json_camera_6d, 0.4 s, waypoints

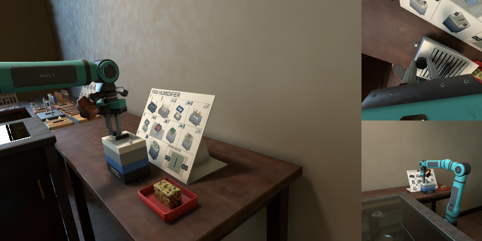R -250 42 898, 10 96 27, 96 -2 -29, 26. Camera 407, -10 -96 -27
{"arm": {"position": [-0.250, 0.042, 0.898], "rotation": [0.272, -0.288, 0.918, 0.957, -0.017, -0.289], "gripper": 0.026}}

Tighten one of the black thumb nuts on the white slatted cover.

{"arm": {"position": [-0.250, 0.042, 0.899], "rotation": [-0.114, -0.260, 0.959, 0.989, -0.126, 0.083], "gripper": 0.041}}
